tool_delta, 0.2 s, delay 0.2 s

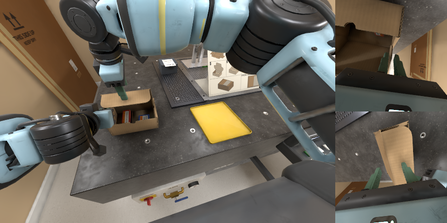R -152 224 326, -5 97 25, 20 26 -95, 56. L -232 295 286, -17 52 84, -98 -4 -17, 16. Base. Head -14 46. Camera 399, 0 72 70, 100 0 0

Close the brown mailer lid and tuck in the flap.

R501500500500500500500 L499502479500500500500 B500500500 E499500
